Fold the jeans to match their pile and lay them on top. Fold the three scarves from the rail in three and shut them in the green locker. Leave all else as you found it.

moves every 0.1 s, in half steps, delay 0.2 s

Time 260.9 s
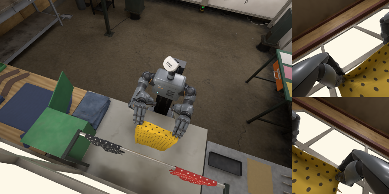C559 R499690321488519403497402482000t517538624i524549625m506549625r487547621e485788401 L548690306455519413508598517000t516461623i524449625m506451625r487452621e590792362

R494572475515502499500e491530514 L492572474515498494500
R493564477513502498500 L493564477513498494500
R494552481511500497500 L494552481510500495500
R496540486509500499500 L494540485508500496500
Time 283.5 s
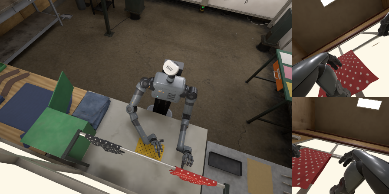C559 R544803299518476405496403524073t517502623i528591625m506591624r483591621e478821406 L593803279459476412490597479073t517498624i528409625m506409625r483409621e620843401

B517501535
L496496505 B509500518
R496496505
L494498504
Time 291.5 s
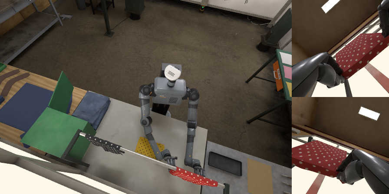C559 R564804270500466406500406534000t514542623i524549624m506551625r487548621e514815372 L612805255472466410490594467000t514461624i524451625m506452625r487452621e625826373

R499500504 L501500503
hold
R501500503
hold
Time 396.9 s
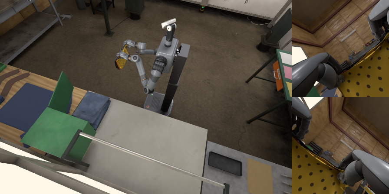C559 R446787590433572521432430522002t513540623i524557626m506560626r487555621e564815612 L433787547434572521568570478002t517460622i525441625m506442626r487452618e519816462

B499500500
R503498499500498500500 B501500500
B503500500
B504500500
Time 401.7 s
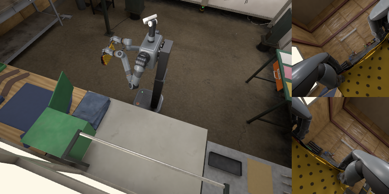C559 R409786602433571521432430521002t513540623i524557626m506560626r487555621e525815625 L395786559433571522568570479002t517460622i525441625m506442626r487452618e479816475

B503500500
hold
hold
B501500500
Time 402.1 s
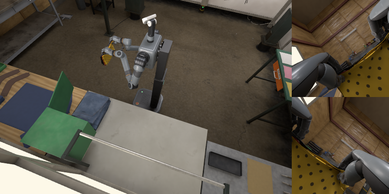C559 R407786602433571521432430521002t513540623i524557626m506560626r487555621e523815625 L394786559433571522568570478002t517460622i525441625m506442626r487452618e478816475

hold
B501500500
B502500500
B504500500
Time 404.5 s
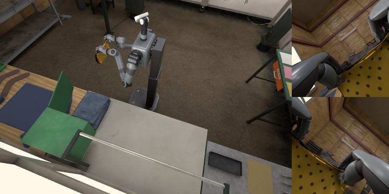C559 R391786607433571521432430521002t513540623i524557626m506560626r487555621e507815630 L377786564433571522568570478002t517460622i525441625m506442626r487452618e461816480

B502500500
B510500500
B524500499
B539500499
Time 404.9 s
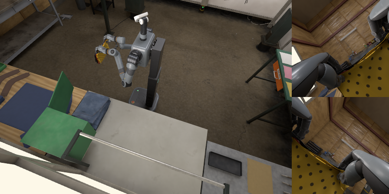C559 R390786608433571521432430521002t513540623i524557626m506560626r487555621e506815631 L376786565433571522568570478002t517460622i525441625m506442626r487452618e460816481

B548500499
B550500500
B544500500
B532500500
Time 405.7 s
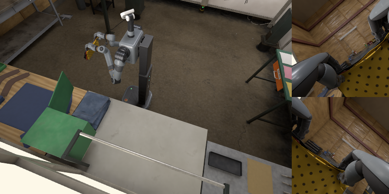C559 R360787617433572521432430521002t513540623i524557626m506560626r487555621e478815640 L346787574434572522568570478002t517460622i525441625m506442626r487452618e432816490

hold
hold
hold
hold
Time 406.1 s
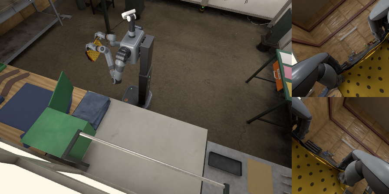C559 R362786617433571521432430521002t513540623i524557626m506560626r487555621e478815640 L348786574433571522568570478002t517460622i525441625m506442626r487452618e432816490

hold
hold
hold
hold
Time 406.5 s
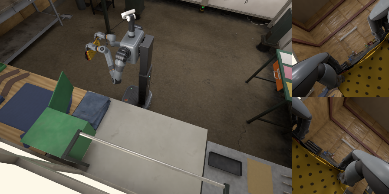C559 R362786617433571521432430521002t513540623i524557626m506560626r487555621e478815640 L348786574433571522568570478002t517460622i525441625m506442626r487452618e432816490

hold
hold
hold
hold
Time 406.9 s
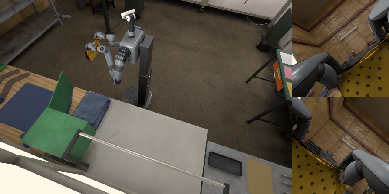C559 R362786617433571521432430521002t513540623i524557626m506560626r487555621e478815640 L348786574433571522568570478002t517460622i525441625m506442626r487452618e432816490

hold
hold
hold
hold
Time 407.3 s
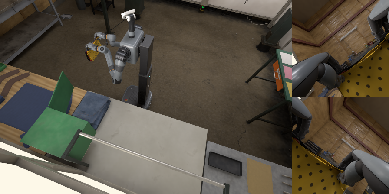C559 R362786617433571521432430521002t513540623i524557626m506560626r487555621e478815640 L348786574433571522568570478002t517460622i525441625m506442626r487452618e432816490

hold
hold
hold
hold
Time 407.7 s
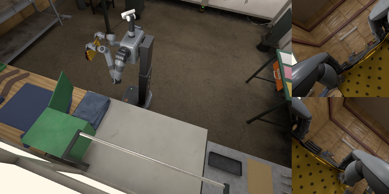C559 R362786617433571521432430521002t513540623i524557626m506560626r487555621e478815640 L348786574433571522568570478002t517460622i525441625m506442626r487452618e432816490

hold
hold
hold
hold
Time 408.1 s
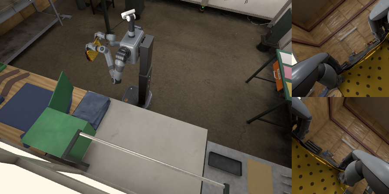C559 R362786617433571521432430521002t513540623i524557626m506560626r487555621e478815640 L348786574433571522568570478002t517460622i525441625m506442626r487452618e432816490

hold
hold
hold
hold
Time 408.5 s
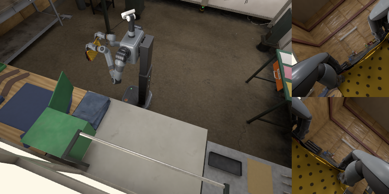C559 R362786617433571521432430521002t513540623i524557626m506560626r487555621e478815640 L348786574433571522568570478002t517460622i525441625m506442626r487452618e432816490

hold
hold
hold
hold
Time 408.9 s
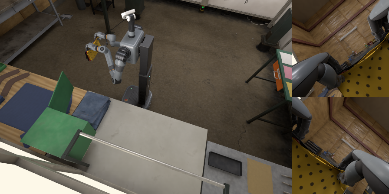C559 R362786617433571521432430521002t513540623i524557626m506560626r487555621e478815640 L348786574433571522568570478002t517460622i525441625m506442626r487452618e432816490

hold
hold
hold
hold
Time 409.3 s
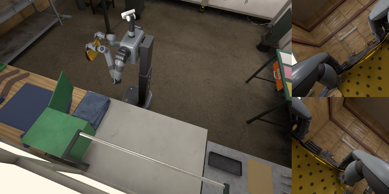C559 R362786617433571521432430521002t513540623i524557626m506560626r487555621e478815640 L348786574433571522568570478002t517460622i525441625m506442626r487452618e432816490

B500500502
B500500503
B500500505
B501500506
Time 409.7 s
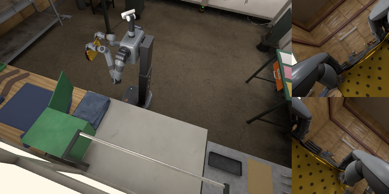C559 R362786617433571521432430521002t513540623i524557626m506560626r487555621e478815640 L348786574433571522568570478002t517460622i525441625m506442626r487452618e432816490

B501500507
B501500507
B501500509
B501500510
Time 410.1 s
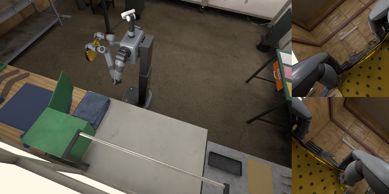C559 R360786615433571520432430520002t513540623i524557626m506560626r487555621e476815640 L347786571433571521568570480002t517460622i525441625m506442626r487452618e433816489

B500500511
B501500511
B501500512
B501500513
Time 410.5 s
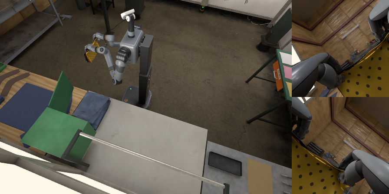C559 R358786611432571518431430518002t513540623i524557626m506560626r487555621e473815639 L347786568432571519569570481002t517460622i525441625m506442626r487452618e435816487

B501500514
B501500515
B501500515
B502500515
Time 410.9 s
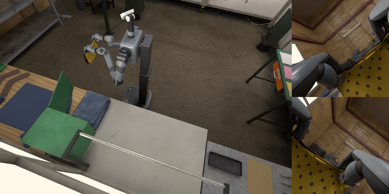C559 R356786606431571515430430515002t513540623i524557626m506560626r487555621e470815639 L346786562432571516570570484002t517460622i525441625m506442626r487452618e437816486

B502500516
B501500517
B501500517
B502500517
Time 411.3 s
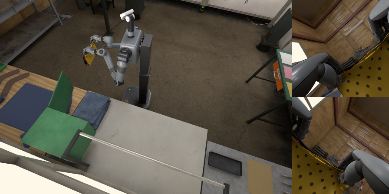C559 R353786601431571512430430512002t513540623i524557626m506560626r487555621e465815638 L345786557431571513570570487002t517460622i525441625m506442626r487452618e440816484

B502500518
B502500518
B501500518
B501500517
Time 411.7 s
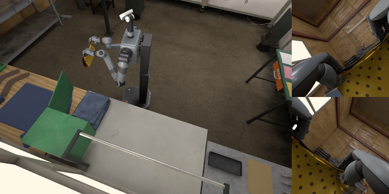C559 R350786594430571509429430509002t513540623i524557626m506560626r487555621e460815637 L345786549430571510571570491002t517460622i525441625m506442626r487452618e443816482

B502500517
B502500517
B501500517
B501500517
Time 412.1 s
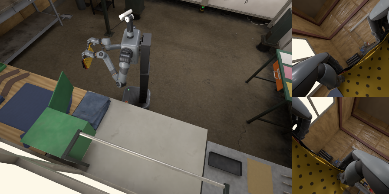C559 R348786586430571504429430504002t513540623i524557626m506560626r487555621e455815636 L344786541430571505571570495002t517460622i525441625m506442626r487452618e446816480

B502500516
B502500516
B501500515
B501500515
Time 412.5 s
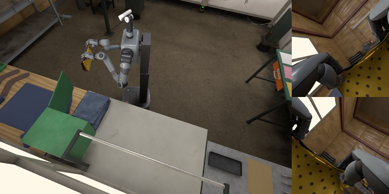C559 R345786579430571501429430501002t513540623i524557626m506560626r487555621e450815635 L345786534430571502571570499002t517460622i525441625m506442626r487452618e450816478

B501500514
B501500513
B501500512
B501500511
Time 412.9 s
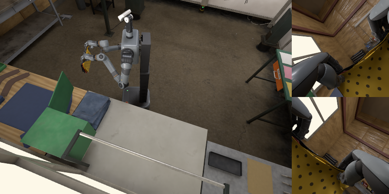C559 R344786573430571498429430497002t513540623i524557626m506560626r487555621e446815633 L345786528430571498571570502002t517460622i525441625m506442626r487452618e453816477

B501500511
B501500510
B501500509
B501500507
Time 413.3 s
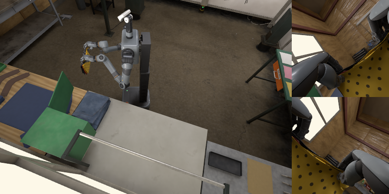C559 R343786568430571495429430495002t513540623i524557626m506560626r487555621e443815632 L346786523430571496571570505002t517460622i525441625m506442626r487452618e455816476

B500500506
B500500505
B500500504
B501500503
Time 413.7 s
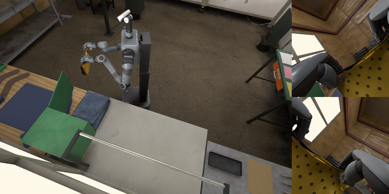C559 R342786565430571493429430493002t513540623i524557626m506560626r487555621e440815631 L346786520430571494571570506002t517460622i525441625m506442626r487452618e457816475

hold
B500500502
B500500506
B501500514
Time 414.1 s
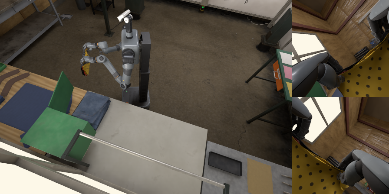C559 R342786564430571493429430493002t513540623i524557626m506560626r487555621e439815631 L346786518430571494571570507002t517460622i525441625m506442626r487452618e457816475

B502500525
R499500497 B503500535
R499500496 L499500496 B504500544
B505500552
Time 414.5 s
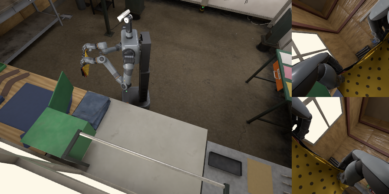C559 R342786558430571490430430490002t513540623i524557626m506560626r487555621e436815629 L348786514430571491571570510002t517460622i525441625m506442626r487452618e460816474

B505500559
L503500499 B506500566
R501500498 B506500570
B506500575
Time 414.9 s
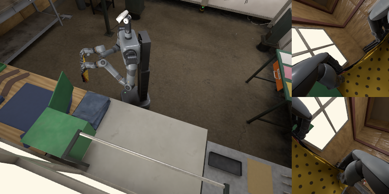C559 R341786536433571479432430479002t514540623i524557626m506560626r487555621e423815621 L354786493433571480568570521002t516460622i525442625m506442626r487452618e471816471

B507501578
R503498499 B507501580
B507501580
B507501580
